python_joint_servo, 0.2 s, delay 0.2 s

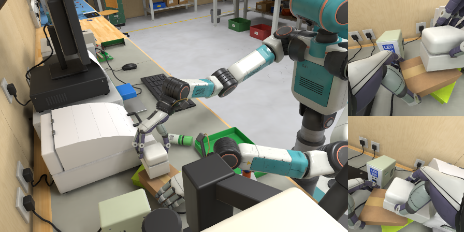R joints 71 3 -35 56 29 -64 39, 773 15 1012, 16 38 -91, 99 -6 15, 69, tips 15 5 123, 21 91 122, 4 86 123, -13 86 120, -27 85 106. L joints 62 25 -46 69 43 -54 53, 749 110 923, 17 -50 -85, -97 -23 -6, 93, tips 17 11 121, 21 -108 117, 4 -107 122, -12 -101 119, -28 -99 99. Torso joints 377. Camera 932 648 1567, -30 -78 -55, -91 41 -9
right.servo_j([1.241, 0.050, -0.605, 0.986, 0.499, -1.123, 0.675])
right.gripper.move(0.069)
right.move_thumb(0.015, 0.005, 0.123)
right.move_index(0.021, 0.091, 0.122)
right.move_middle(0.004, 0.086, 0.123)
right.move_ring(-0.013, 0.086, 0.120)
right.move_little(-0.027, 0.085, 0.106)
left.servo_j([1.075, 0.432, -0.795, 1.210, 0.757, -0.939, 0.928])
left.gripper.move(0.093)
left.move_thumb(0.017, 0.011, 0.121)
left.move_index(0.021, -0.108, 0.117)
left.move_middle(0.004, -0.107, 0.122)
left.move_ring(-0.012, -0.101, 0.119)
left.move_little(-0.028, -0.099, 0.099)
torso.move(0.377)

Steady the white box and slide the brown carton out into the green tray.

right.servo_j([1.241, 0.051, -0.606, 0.987, 0.499, -1.124, 0.675])
right.gripper.move(0.054)
right.move_thumb(0.016, 0.027, 0.120)
right.move_index(0.021, 0.080, 0.123)
right.move_middle(0.004, 0.083, 0.123)
right.move_ring(-0.013, 0.083, 0.120)
left.servo_j([1.069, 0.440, -0.791, 1.221, 0.749, -0.942, 0.939])
left.move_thumb(0.017, 0.013, 0.120)
left.move_index(0.022, -0.109, 0.116)
left.move_middle(0.004, -0.108, 0.121)
left.move_ring(-0.012, -0.103, 0.119)
left.move_little(-0.028, -0.101, 0.098)
